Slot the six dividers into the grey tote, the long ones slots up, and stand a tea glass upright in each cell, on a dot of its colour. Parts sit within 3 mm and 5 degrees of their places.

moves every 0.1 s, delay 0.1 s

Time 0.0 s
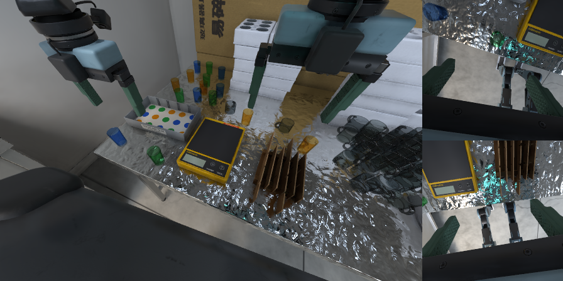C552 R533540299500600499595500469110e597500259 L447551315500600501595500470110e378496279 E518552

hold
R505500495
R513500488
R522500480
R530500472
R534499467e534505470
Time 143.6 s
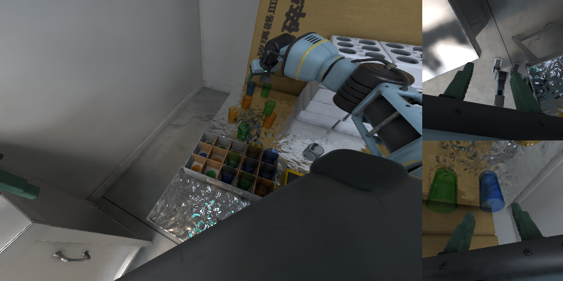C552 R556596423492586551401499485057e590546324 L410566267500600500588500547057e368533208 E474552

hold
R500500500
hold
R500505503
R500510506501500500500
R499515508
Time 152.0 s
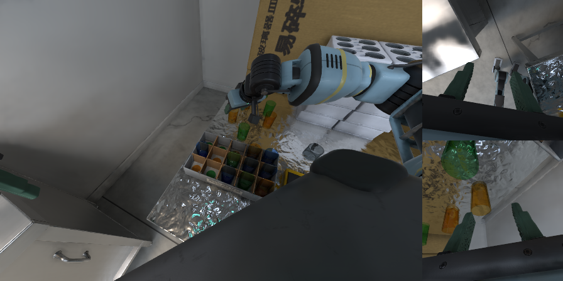C552 R527590365483587546406500467057e610541314 L410566267500600500588500547057e368533208 E474552

R536499541500501500500
R536500541500502499500
R536500541500502499500
R536500540499502500500
R536500540499502500500
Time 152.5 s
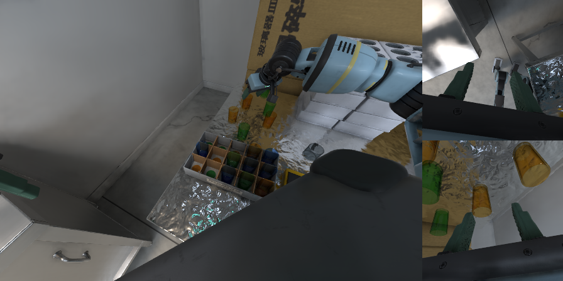C552 R547590387485588545405500469057e614541312 L410566267500600500588500547057e368533208 E474552

R536500541
R535501541500502499500e491498506
R536503541e487498509
R535504540500502499500
R531507535
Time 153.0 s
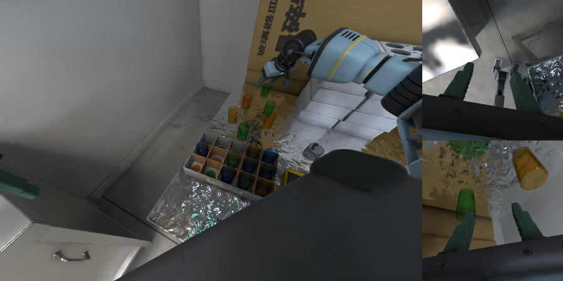C552 R565591407487589544404500472057e610541315 L410565267500600500588500547057e368533208 E474552

R524509528500501500500
R515510517500501500500
R501500500500500500500
hold
hold
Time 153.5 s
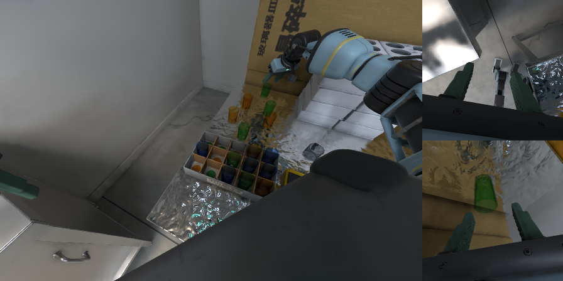C552 R574593416487589544404499473057e603542319 L410565267500600500588500547057e368533208 E474552

hold
hold
R501501502500503500500
R501501503500507500500
R500502504499510500500
R499502505499512499500
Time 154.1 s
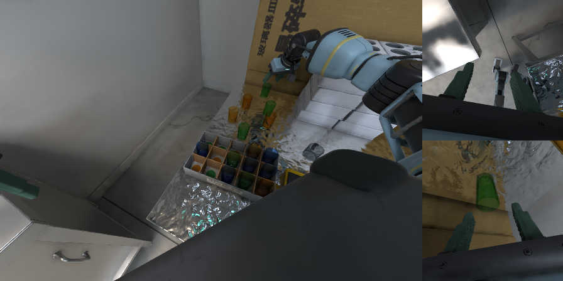C552 R574593417490589545402499480057e602542319 L410565267500600500588500547057e368533208 E474552

R500502505499514499500
R502503504499515500500
R502504504499514500500
R501505503499514500500
R501505501499512500500
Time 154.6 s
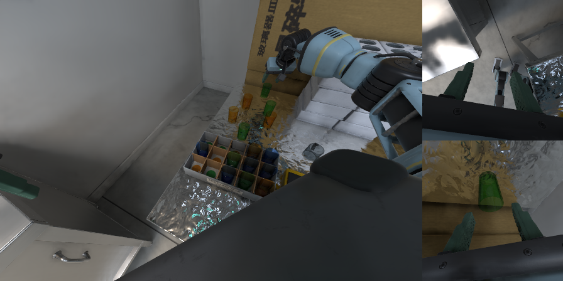C552 R575594420503590544400500506057e596542322 L410565267500600500588500547057e368533208 E474552

R501504500499510500500
R501503500500507500500
R501502500500504500500
hold
hold
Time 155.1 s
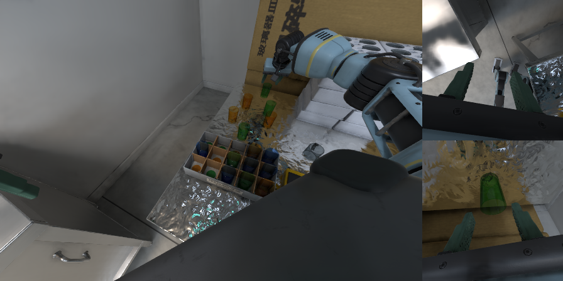C552 R576596420509590542402500520057e594542323 L410565267500600500588500547057e368533208 E474552

R500512505
R500522510500501500500
R500520510
R501512506500500500500
R501505502
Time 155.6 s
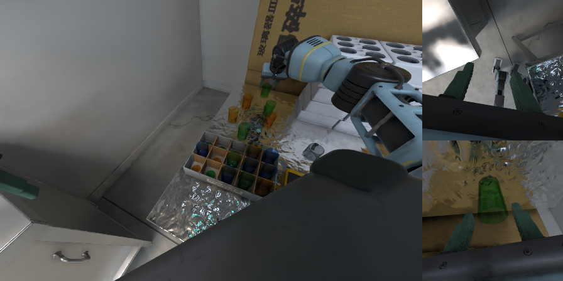C552 R576604423509590542402500522057e587546325 L410565267500600499588500547057e368533208 E474552

hold
hold
R500500500500500500476
hold
hold
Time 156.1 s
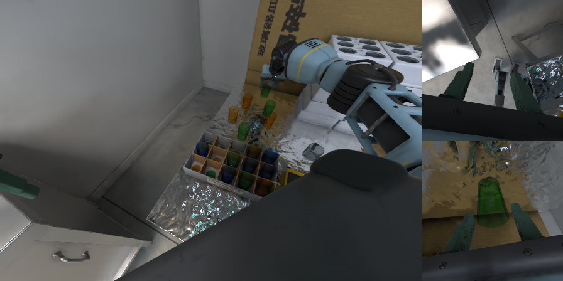C552 R576604423509590542402500521044e587546325 L410565267500600500588500547057e368533208 E474552

hold
R500498501
R500488501
R499476500
R498463497500498500500
